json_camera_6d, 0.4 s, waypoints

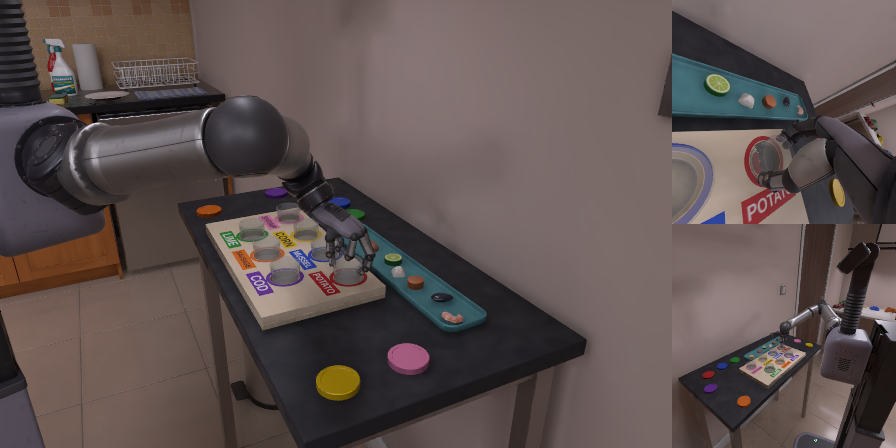R 21 69 909, 1 92 39, 89 17 -42, 44, tips 13 10 105, 20 66 105, 6 67 105, -8 36 47. Base. Camera 1336, -2 -92 -40
{"arm": {"position": [0.021, 0.069, 0.909], "rotation": [0.449, -0.353, 0.821, 0.893, 0.166, -0.417], "gripper": 0.044, "thumb": [0.013, 0.010, 0.105], "index": [0.020, 0.066, 0.105], "middle": [0.006, 0.067, 0.105], "ring": [-0.008, 0.036, 0.047]}, "base": [0.000, 0.000, 0.000]}

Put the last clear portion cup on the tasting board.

{"arm": {"position": [0.021, 0.074, 0.911], "rotation": [0.449, -0.353, 0.821, 0.893, 0.166, -0.418], "gripper": 0.029, "thumb": [0.012, 0.021, 0.104], "index": [0.020, 0.060, 0.105], "middle": [0.006, 0.062, 0.104], "ring": [-0.008, 0.036, 0.047]}, "base": [0.000, 0.000, 0.000]}
